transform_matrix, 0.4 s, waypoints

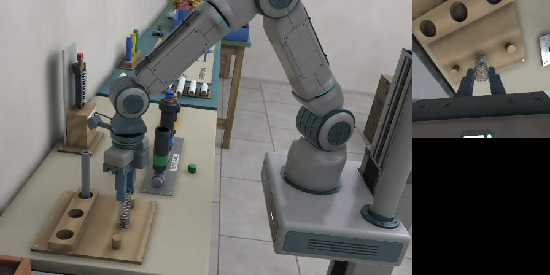R 519 200 920, -1 0 -100, -34 -94 0, 26. Camera 390 1003 1469, -3 -90 -44, -99 -2 12
matrix: 0.940 -0.340 -0.007 0.519 -0.340 -0.940 0.003 0.200 -0.008 -0.001 -1.000 0.920; gripper: 0.026

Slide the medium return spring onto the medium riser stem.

matrix: 0.946 -0.323 -0.007 0.522 -0.323 -0.946 0.003 0.199 -0.008 -0.001 -1.000 0.967; gripper: 0.020
